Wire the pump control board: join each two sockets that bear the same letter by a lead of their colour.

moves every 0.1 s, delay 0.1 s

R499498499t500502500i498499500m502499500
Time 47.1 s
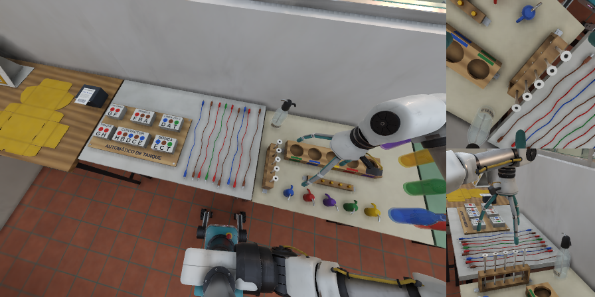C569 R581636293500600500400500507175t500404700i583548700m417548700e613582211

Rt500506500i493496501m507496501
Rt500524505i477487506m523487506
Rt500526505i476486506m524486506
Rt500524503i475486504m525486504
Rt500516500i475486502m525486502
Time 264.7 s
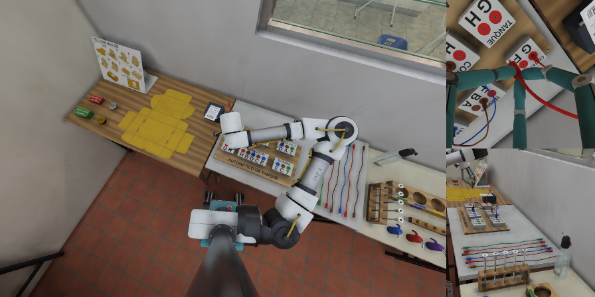C568 R508697356508592538508462592007t500486700i506504700m492503700e593621317

R490561495
R496554497
R498544498
R499528498
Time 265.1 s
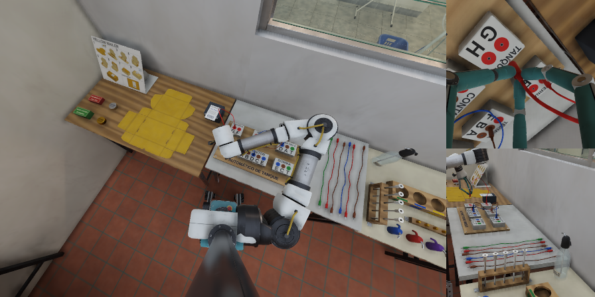C569 R503717353508592538510461591007t500486700i506504700m492503700e587631323

hold
hold
hold
hold
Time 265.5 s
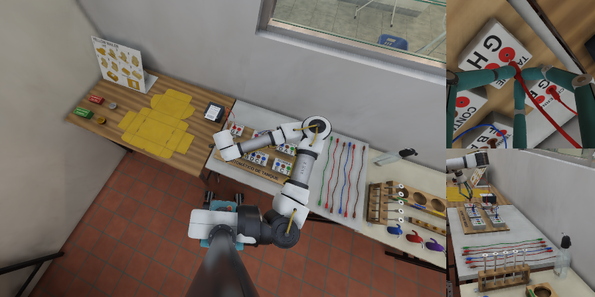C569 R503724353508592538510461591007t500486700i506504700m492503700e586636324

hold
hold
R499499500
hold
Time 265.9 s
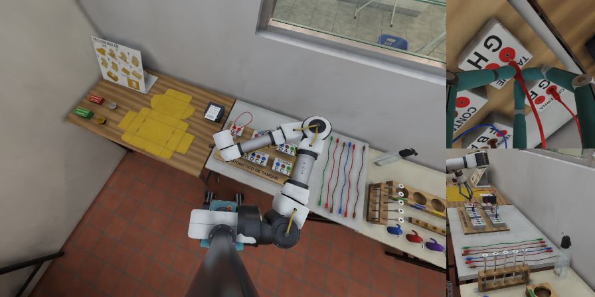C569 R503724353508592538510461591007t500486700i506504700m492503700e586636324

hold
hold
hold
hold
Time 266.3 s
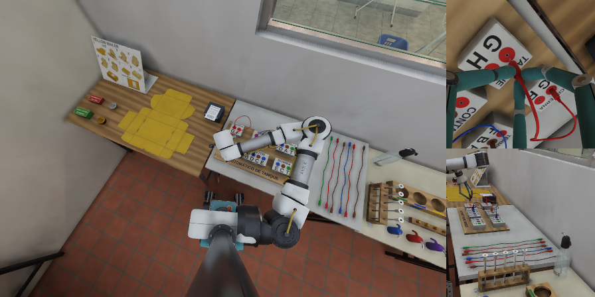C569 R503724353508592538510461592007t500486700i506504700m492503700e586636324

hold
R498500499
R497502499501500499500
R497504498501500498500
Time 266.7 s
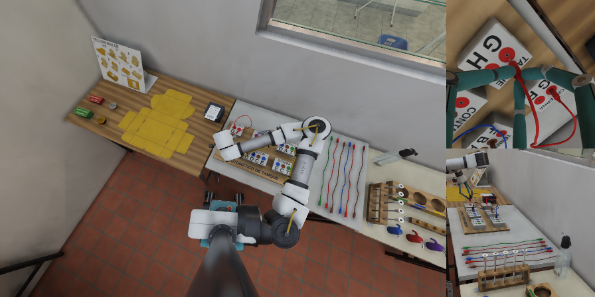C569 R503724354508592538510461591007t500486700i506504700m492503700e586636324

R497504498500500497500e494500503
R498504498500500498500e495500502
R498504499
R499504500
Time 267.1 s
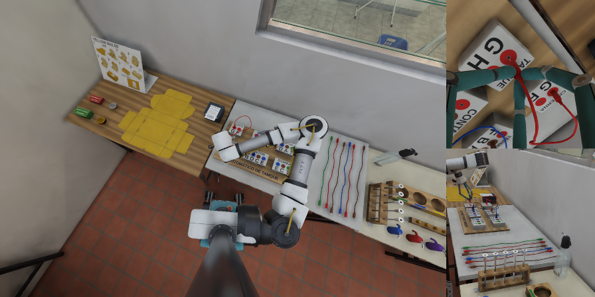C569 R503726353510592539509460591007t500486700i506504700m492503700e584636325

R500504500
R501503501
R501503500
R500503500
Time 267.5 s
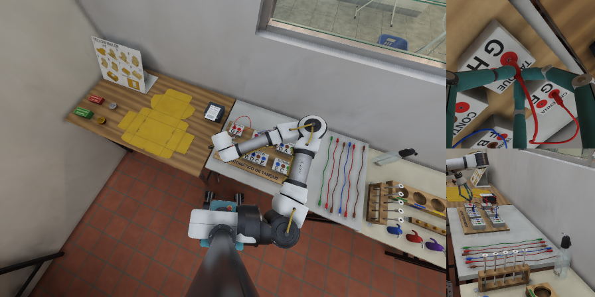C569 R503728354510592539509460591007t500486700i506504700m492503700e584637326

R499503499
hold
hold
hold
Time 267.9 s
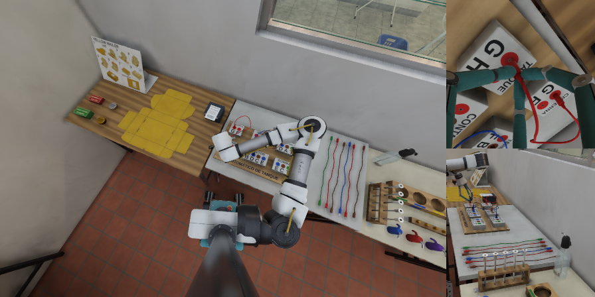C568 R503729354510592539509460591007t500487699i506504700m491503700e584638326

R499499500494500501500
R500498501489500503500t500504500i500498500m506500498
R500497502485501504500t500503501m508500498
R500497502484501505500i500496500m509499497
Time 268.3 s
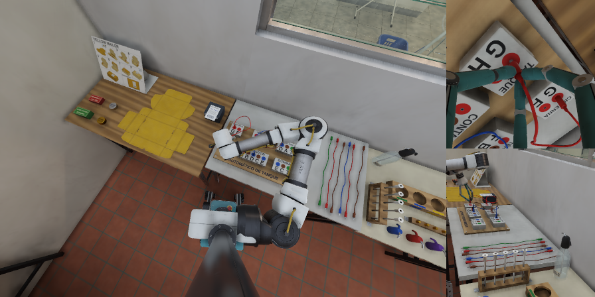C568 R503729354509594532510467594007t500487700i506505700m493505700e585638325

R500497502484500505500t500504499i498494499
R500497502485500505500t500506498i496493498m506496498
R500498502486500504500t500505498i495494498m504494498
R500498502487500503500
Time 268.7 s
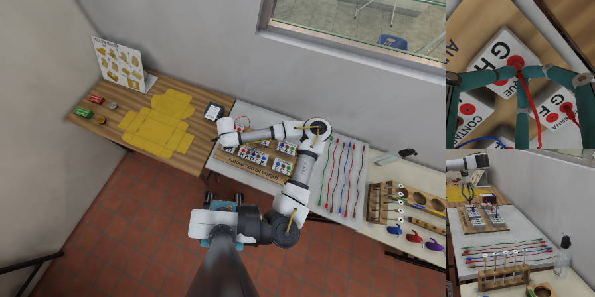C569 R503729354504599515512485598006t500487701i508503700m496505699e588638324

R500498502489500503500
R500499502490500503500e500502500
hold
hold
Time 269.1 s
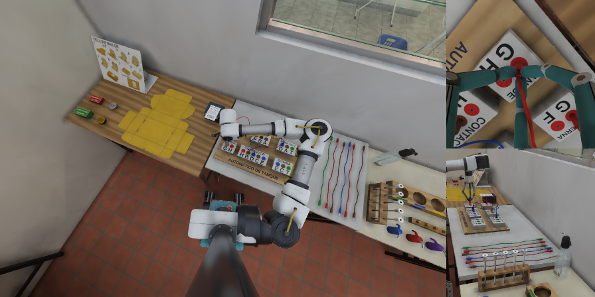C569 R503729354500600502512498599004t500488700i508502700m496503699e589640324

hold
hold
Rt500506498m498501500
Rt500507498m496501501
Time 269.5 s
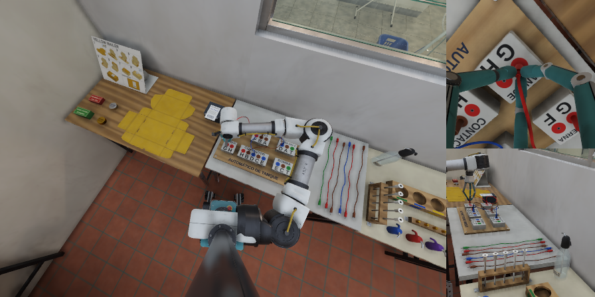C569 R503729354499600500512500599004t500488700i508502700m496503699e589639324

Rt500508498m496501502
Rm496499502
Rt500508497m498498501
Rt500508497m501496499
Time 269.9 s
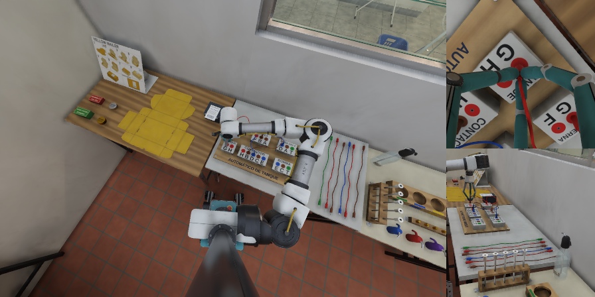C568 R503729354499600500512500599004t500491700i507503700m492505701e589639324

hold
hold
hold
R498502498
R497505498
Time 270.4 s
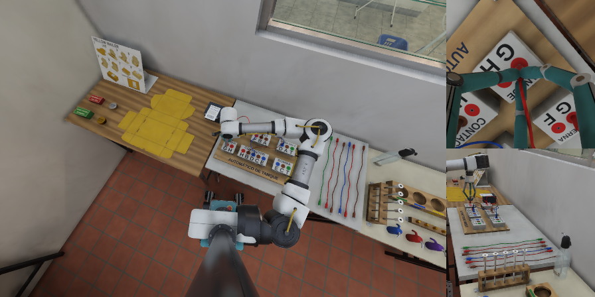C569 R503729354500600500512500599003t500493699i506502700m491505701e589639324

R498507497
R499509497t500504500
R500510498t500503501m502497500
R500511498m502497499
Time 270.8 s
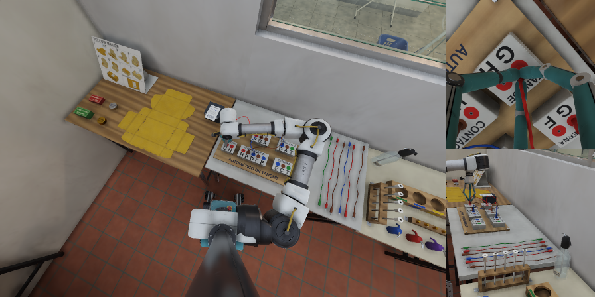C568 R503730354499600501512499599003t500493699i506501699m491506700e588640324

R501513497t500505499m502496499
R501514497
R501514498t500503500i496496499m502496500
R501509498
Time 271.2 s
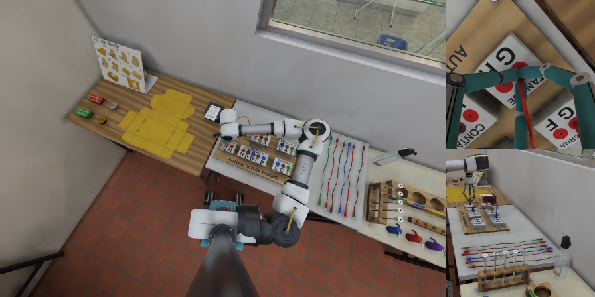C568 R503732354499600501512499599003t500494700i506500699m491506700e589641325

R500504499
R500500499
R499499499
hold
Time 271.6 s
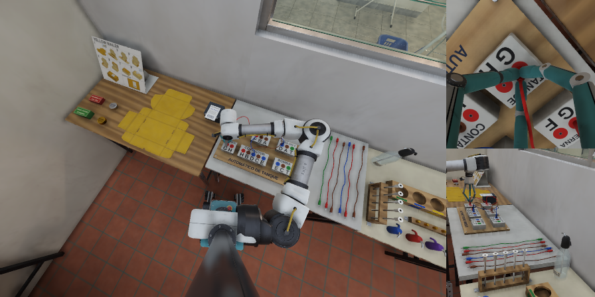C568 R503732354499600501512499599004t500493700i507500700m491506700e589641325

hold
R500500499
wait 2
Rt500497499i501504499m496502500
hold
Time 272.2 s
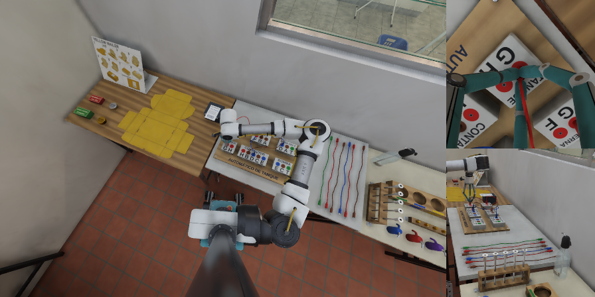C568 R503731353499600500512500599004t500493701i507500700m491506701e589641324

Ri501505499m496502500
Rt500497499i501506499
Ri500506499m501500500
Rt500496500i503504500m502499500
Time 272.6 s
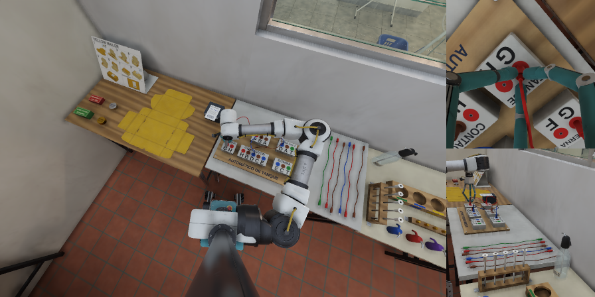C569 R503732353499600501512499599012t500489699i508507698m486508701e589641324

Rt500495500i505501501m501499499
Rt500495500i505499501m500500499
Rt500495500
Rt500494501m499501500
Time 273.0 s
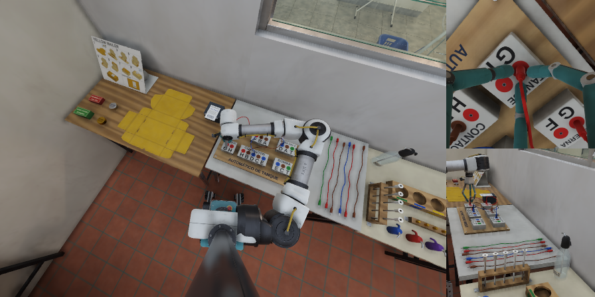C569 R503732353500600501512499599018t500483699i513508699m488507700e589641324

Rt500494501
Rt500495501
Rt500495500
Rt500496500
